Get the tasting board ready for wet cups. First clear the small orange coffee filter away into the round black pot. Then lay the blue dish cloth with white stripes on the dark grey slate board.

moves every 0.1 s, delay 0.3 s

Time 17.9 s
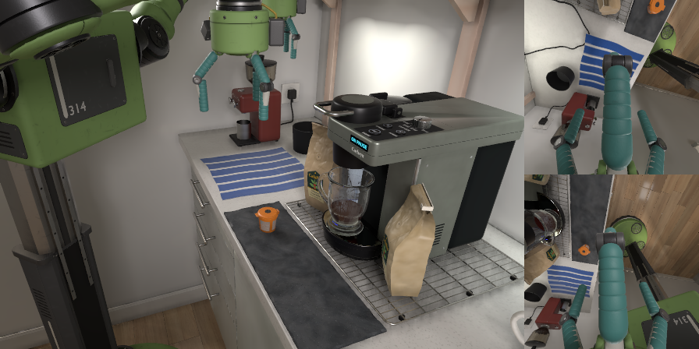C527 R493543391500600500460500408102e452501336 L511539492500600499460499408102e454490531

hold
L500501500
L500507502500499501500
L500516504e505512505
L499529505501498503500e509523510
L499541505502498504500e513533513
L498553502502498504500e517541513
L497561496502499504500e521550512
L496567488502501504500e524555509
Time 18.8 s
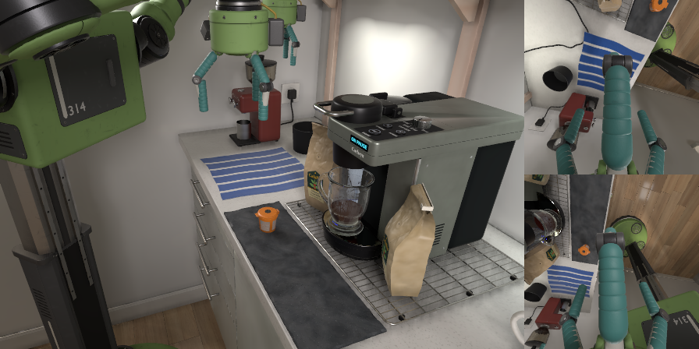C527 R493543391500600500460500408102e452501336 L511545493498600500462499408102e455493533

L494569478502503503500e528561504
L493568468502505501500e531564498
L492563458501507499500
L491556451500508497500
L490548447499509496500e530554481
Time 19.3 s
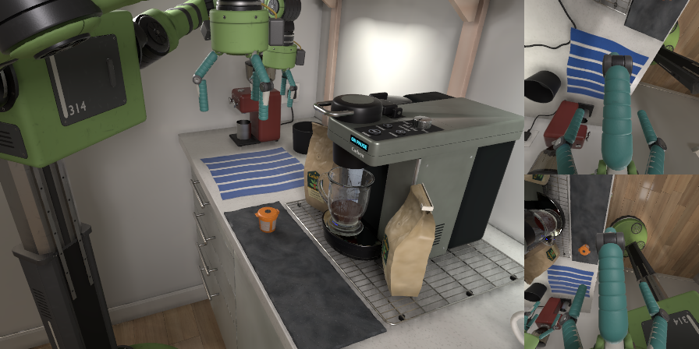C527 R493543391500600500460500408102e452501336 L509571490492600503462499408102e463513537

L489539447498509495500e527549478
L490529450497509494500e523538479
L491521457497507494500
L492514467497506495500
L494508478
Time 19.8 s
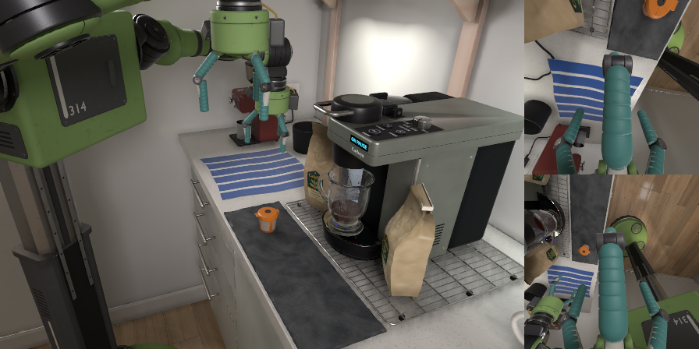C527 R493543391500600500460500408102e452501336 L506592470496600504451501413102e476537532

L497503489498502498500
hold
hold
hold
R512500495 L506493481500501500497
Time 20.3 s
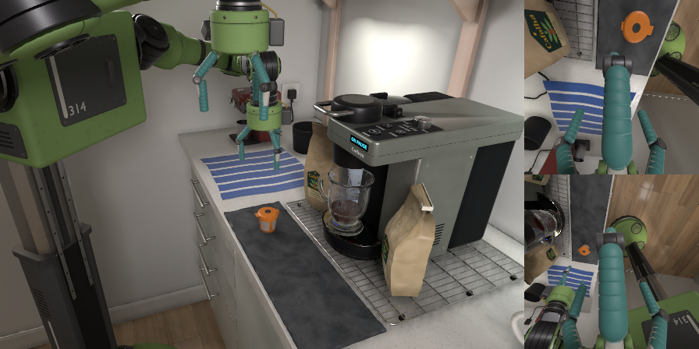C527 R493543391500600500460500408102e452501336 L503597459502600501445502416102e481547525

R525500489 L511489462500502500491e530522461
R538501483 L514494442500503500500e542522444
R544501479 L513507436501504500496e540515443
R541501481 L505529444501505500500e528515451
R532500485 L497546458501505499500
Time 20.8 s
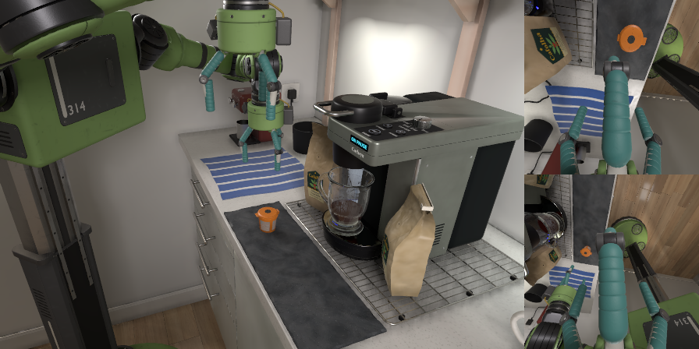C527 R497543389500600500460500408102e452502337 L505594453502600500444501417093e485550521

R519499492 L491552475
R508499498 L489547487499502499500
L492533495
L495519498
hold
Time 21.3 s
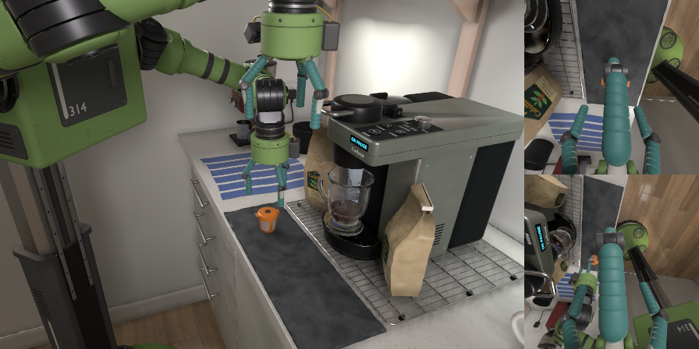C527 R511543383500600500460500408102e456503342 L506608433502600502440503420088e495558502

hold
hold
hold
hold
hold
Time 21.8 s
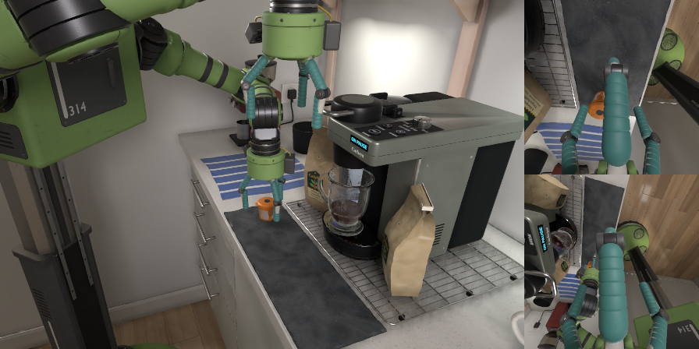C527 R511543383500600500460500408102e456503343 L504615432503600501439502421088e494562501

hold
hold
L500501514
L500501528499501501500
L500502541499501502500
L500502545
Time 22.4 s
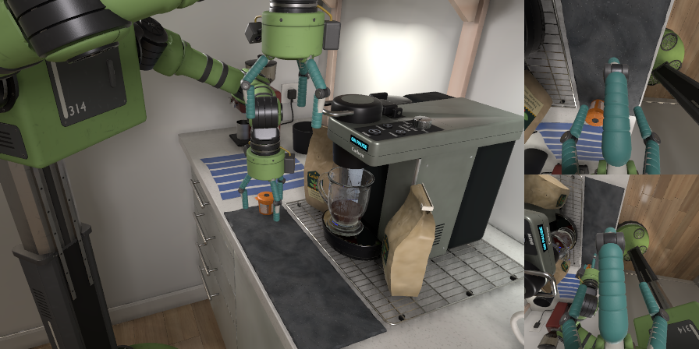C527 R511543383500600500460500408102e456503343 L504615433503600501439502421088e493562501

L500502540499500502500
L500502531
L500501519
L499501511
hold
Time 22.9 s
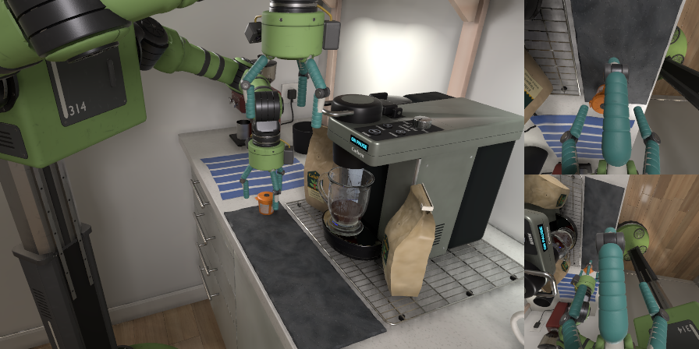C527 R511543383500600500460500408102e456503343 L504615447501600500439500421088e488556515

L500500502
R500500500
hold
hold
L500506499500500500488
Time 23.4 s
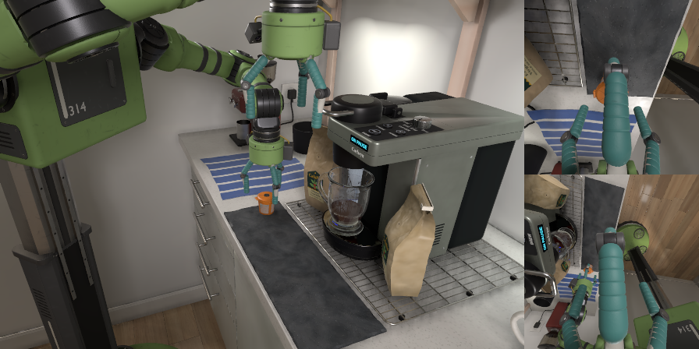C527 R511543383500600500460500408102e456503343 L504616452500600499439499421088e485553520

L500511499500500500483
L499514499
L500512499
hold
hold
L500501500
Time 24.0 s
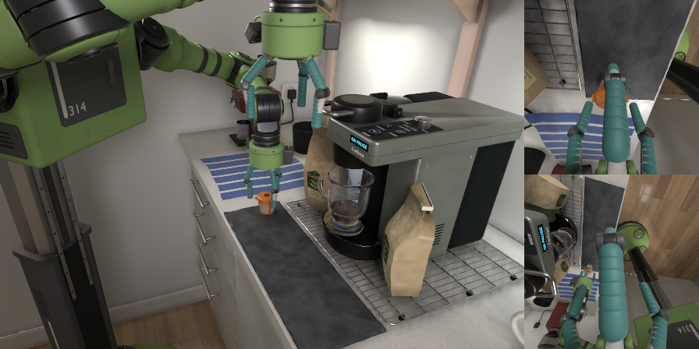C527 R511543383500600500460500408102e456503343 L504619452500600499439499421071e485554519

L500500500500500500473
hold
L500500500
hold
hold
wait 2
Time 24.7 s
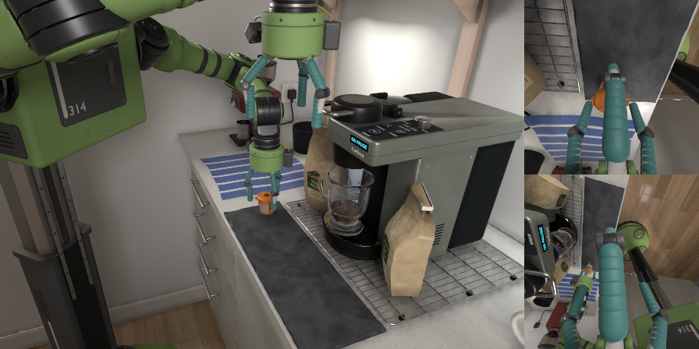C527 R511543383500600500460500408102e456503343 L504620452500600499439500421071e485555519

hold
L501480506500495500500
L502462514500489499500
L506453529500482498500
L508459544500479497500
L511468558500478498500
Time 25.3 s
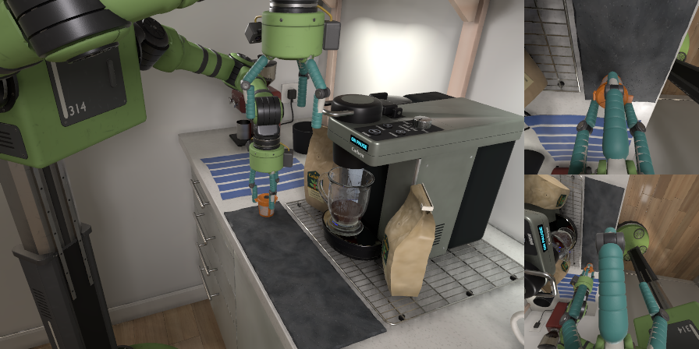C527 R511543383500600500460500408102e456503343 L504619452500600499440499420047e485554519

L513475566500479498500
L516480569500480498500
L519483570500481498500
L522486569500480498500
L524489569500478498500
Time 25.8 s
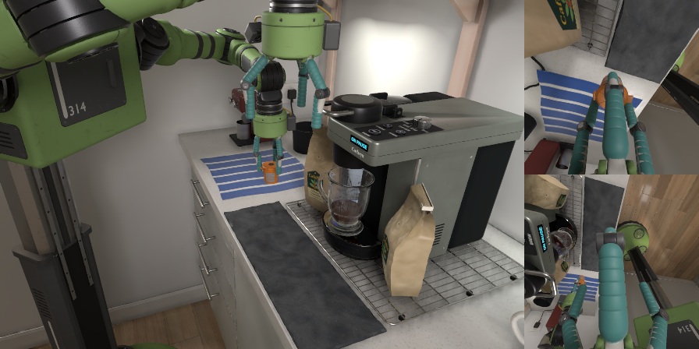C527 R511543383500600500460500408102e456503343 L508603469503600500464501407047e475537532

L526491569501478497500e475476508
L528493570501478497500
L529493570501479497500
L529494570500479498500
L528494569500479498500
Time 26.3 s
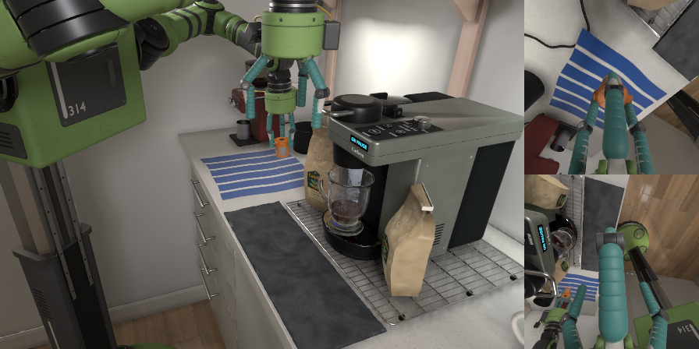C527 R511543383500600500460500408102e456503343 L516598498506600501493501400047e461519539

L529494569500479497500
L528495567501478497500
L527496565501478497500
L526498563501480498500
L525500560501482498500
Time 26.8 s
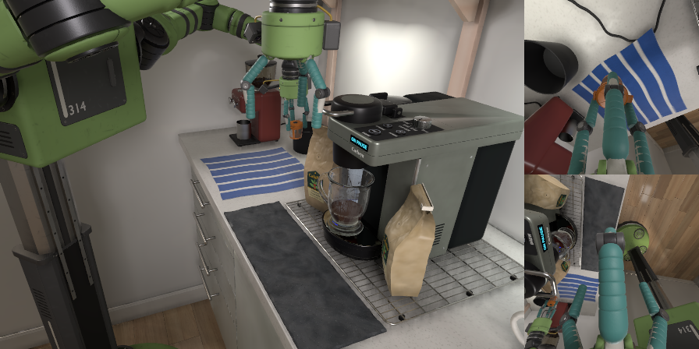C527 R511543383500600500460500408102e456503343 L528595526509600503523501403047e458517540

L522503553501485498500
L518505544501488498500
L512505529501492499500
L507503515
L503501505
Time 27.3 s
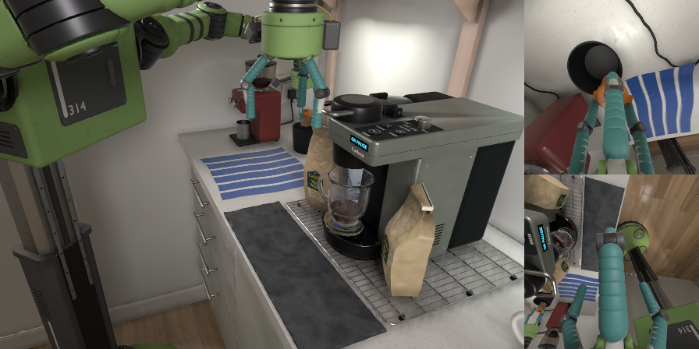C527 R511543383500600500460500408102e456503343 L538594550511599506547500412047e465524538

hold
hold
L500500500
hold
hold
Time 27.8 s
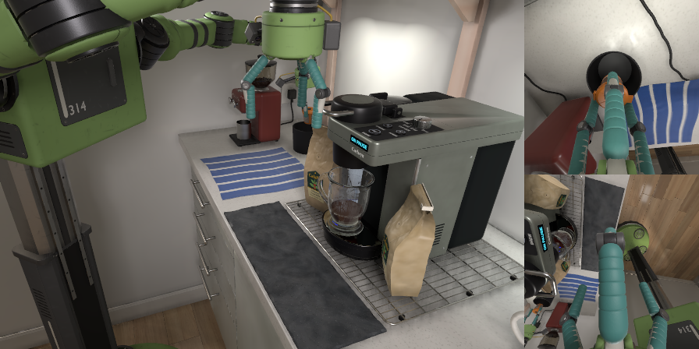C527 R511543383500600500460500408102e456503343 L542595560511599508555500416047e469528536

L504514500
L508527499
L510539499500501500500
L509543500
L505543501500501500500
L502542501
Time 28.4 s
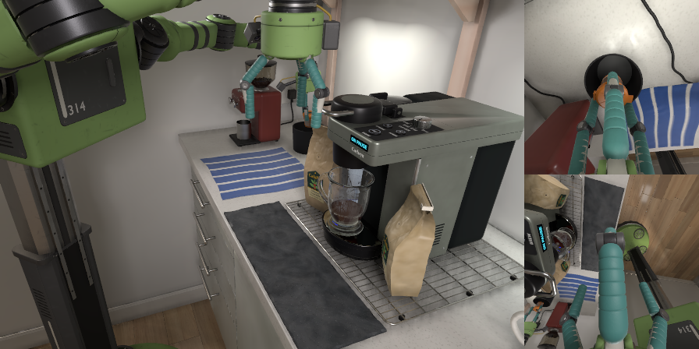C527 R511543383500600500460500408102e456503343 L544600559511599508555500416047e471530535

L501535500
L501527500500500500506
L501517500
hold
hold
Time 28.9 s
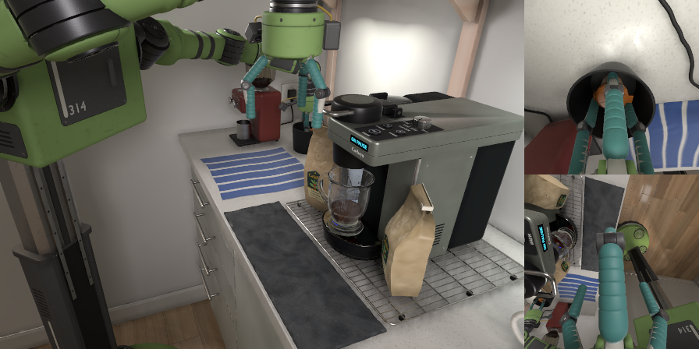C527 R511543383500600500460500408102e456503343 L546616560512599507554500416047e476540530

hold
hold
L499479500
L498458499
L493442495500501500500
L485443488500504500503
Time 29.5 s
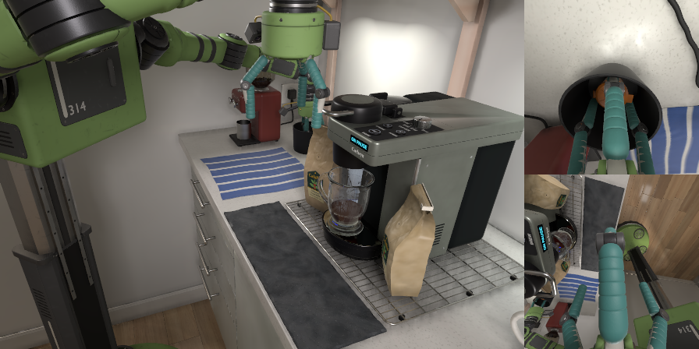C527 R511543383500600500460500408102e456503343 L546620560511599508554500416053e478542529

L472462478500511501500
L460485468500518502500e462453518
L450505460500523503500e461456514
L443514455499525504503
L441517453499525504500
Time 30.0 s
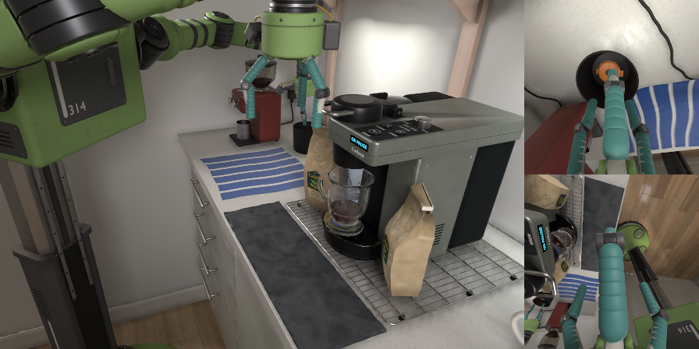C527 R511543383500600500460500408102e456503343 L542601557512599508550501414056e469529536

L440517452499526504500
L445516451499526504500
L452516450499526504504
L462516448499526504500
L472517445499525503500
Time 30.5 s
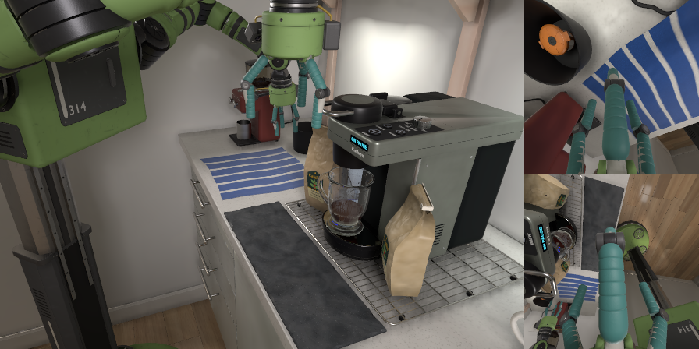C527 R511543383500600500460500408102e456503343 L518606538510599504515503401059e455512540

L483517439499525503500
L493517433500525503504
L503517430500525503500
L510517430500525503500
L513516435500525503500
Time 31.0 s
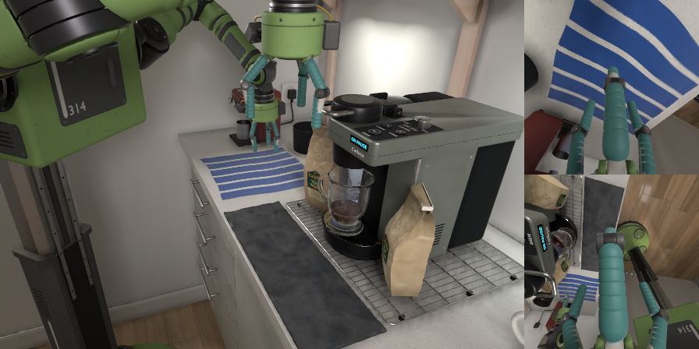C527 R511543383500600500460500408102e456503343 L505612515506600501479502402065e453509540

L513516444500524503503
L510521458500520502500
L507526472500515502500
L503522485500509501500
L501514493
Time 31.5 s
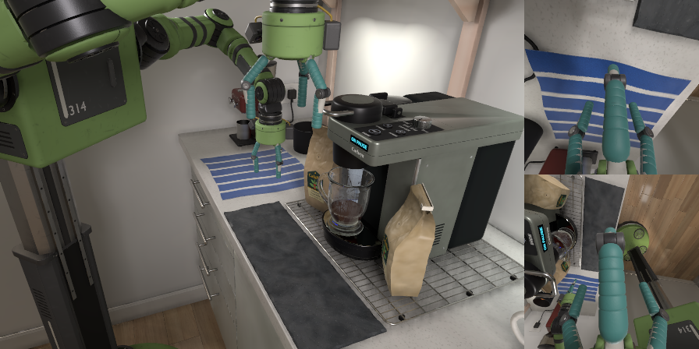C527 R511543383500600500460500408102e456503343 L508619489501600500446501416070e467527537

L500506498500502500500
hold
hold
L500500500
hold
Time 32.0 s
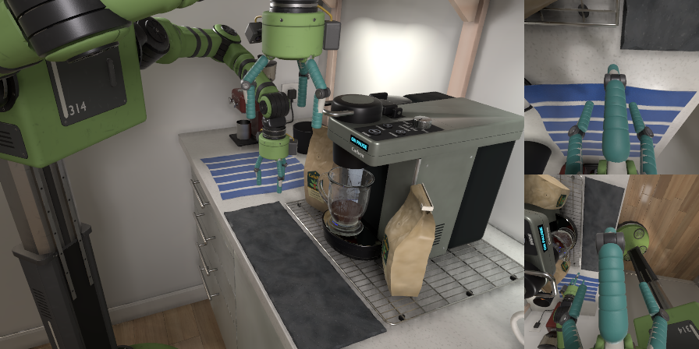C527 R511543383500600500460500408102e456503343 L509626483500600500437500422070e472537533

hold
L500507501
L500515501
L499518501
L500516500500500500482
L500508501
L499505502500500499490
L500506503499500499490
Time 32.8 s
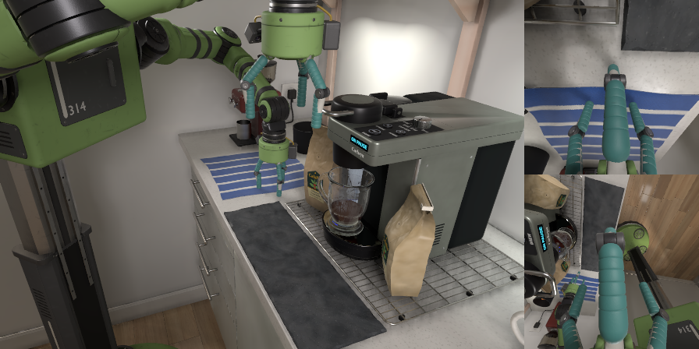C527 R511543383500600500460500408102e456503343 L509629483500600500437500422070e473539533

L500507504499500499490
L500506505499500500490
L499508504499500499490
L499509505500500499490
L498509505500500500490
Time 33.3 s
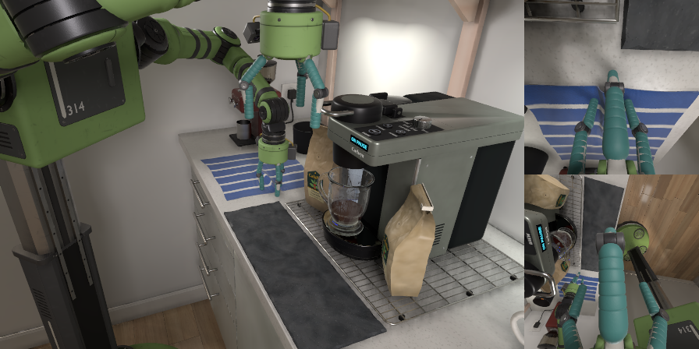C527 R511543382500600500460500408102e456503343 L509629484499600501437500422044e473539533

L500510505500500500490
L499509505500500500490
L499510505500500499490
L500510503499500499490
L500510503500500500490
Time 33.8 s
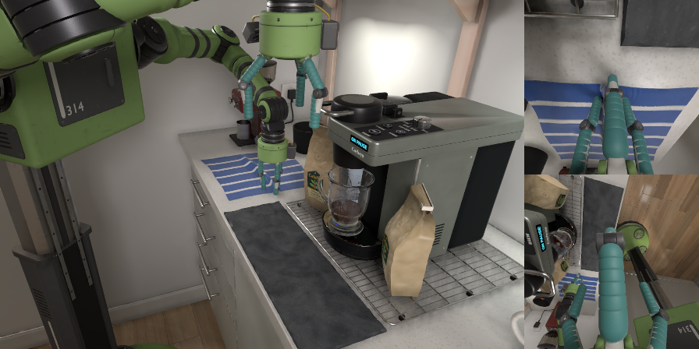C527 R510543382500600500460500408102e456503343 L509629485499600500437500422034e472538533

L501509502499500500492
L501509502500500500492
L501509502500500499492
hold
L501508501500500500495
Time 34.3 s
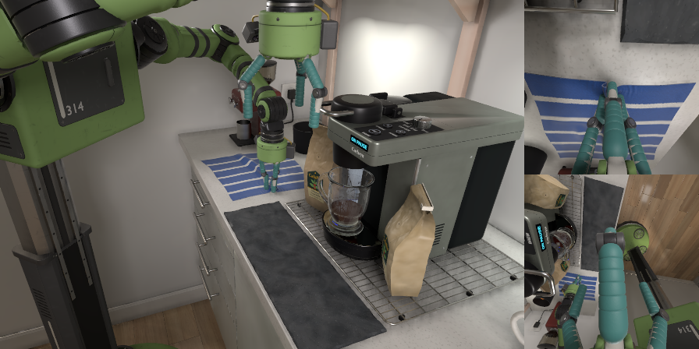C527 R510543382500600500460500408102e456503343 L508629485500600500437500422017e472538534

hold
hold
hold
hold
hold
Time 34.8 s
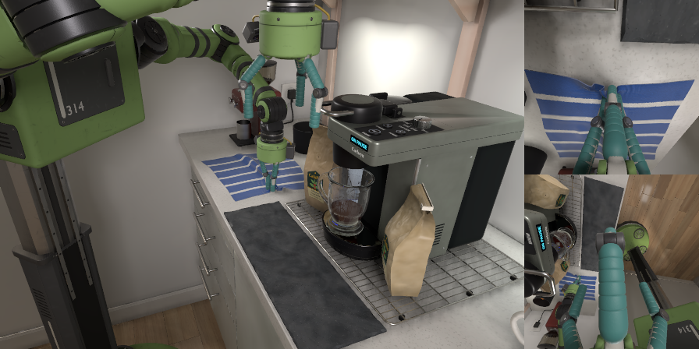C527 R510543382500600500460500408102e456503343 L508630485500600500437500422005e472538534

L499488499498500499500
L497467497495500498500
L496444495493500497500
L493431493493500496500
L491426492493501496500e472456511
L491426491493501497500
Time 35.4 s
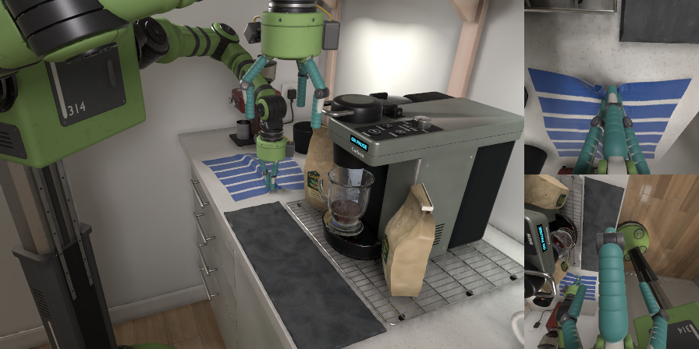C527 R511543383500600500460500408102e456503343 L508627485501600499437499422005e471535535

L493427490492500497500
L495429487491500497500
L497433476490500496500
L498439463490501496500
L501453448490501496500
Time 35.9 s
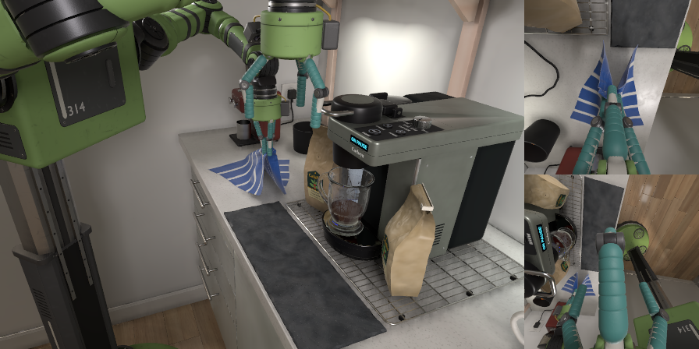C527 R511543383500600500460500408102e456503343 L505597482506599488437495423005e460517539

L505468437490500496500
L509484429489500496500
L512496426490500496500
L513507426490500496500e561560463
L514515428491499496500e555557456
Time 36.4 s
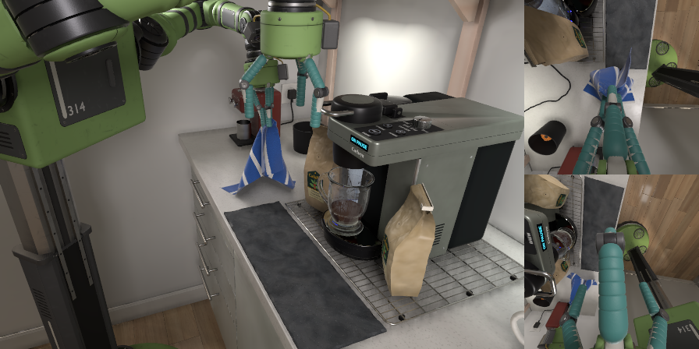C527 R510543383500600500460500408102e456503343 L505574467512596475436489424005e460517539

L514524431492498494500
L515531434493497493500
L516539439494497492500
L517545443494496492500
L517549447495496492500
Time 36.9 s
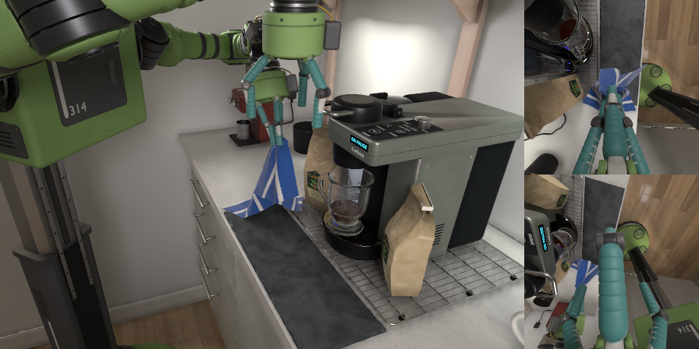C527 R511543383500600500460500408102e456503343 L510577437517592464435483426005e484541524

L517551449495496492500
L517552449495497492500
L517552450495497492500
L517552450496497492500
L517550452496496492500
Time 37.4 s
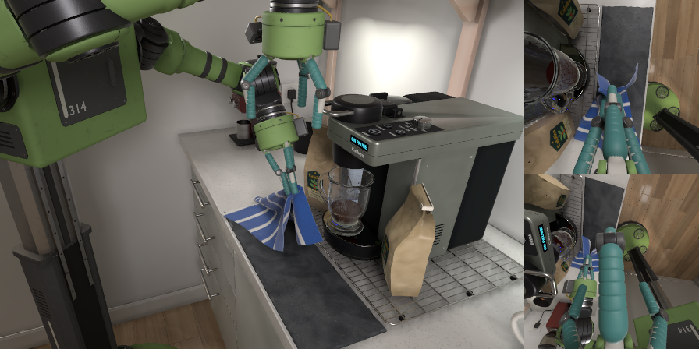C527 R511543383500600500460500408102e456503343 L517595414528586458437484424005e492560505

L516543456497497493500
L514536462497497494500
L513527466
L512522469
L511516472
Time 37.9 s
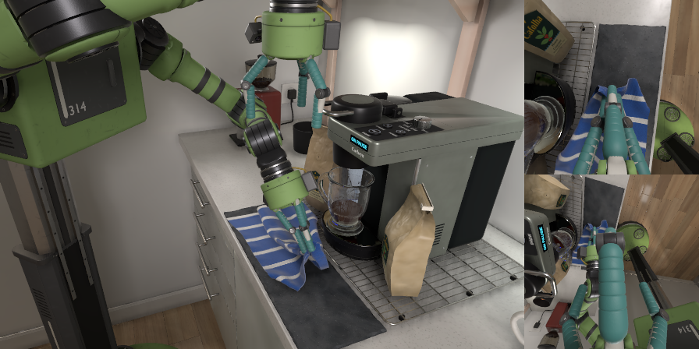C527 R511543383500600500460500408102e456503343 L524615393539580455440485422005e491575487

L510512477
L507507485
hold
hold
hold
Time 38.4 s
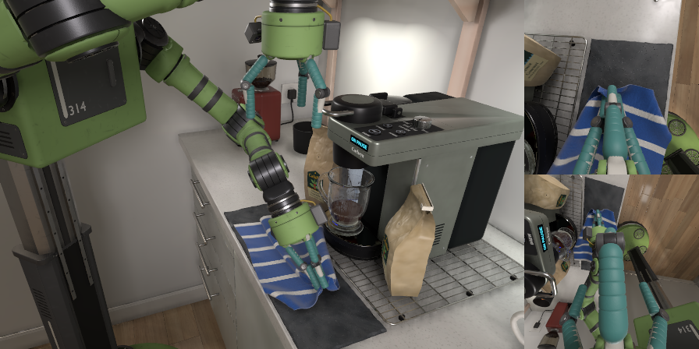C527 R511543383500600500460500408102e456503343 L529624380542578454440486421005e489579474

hold
hold
hold
L500499500500500500525
L499495501500500500537
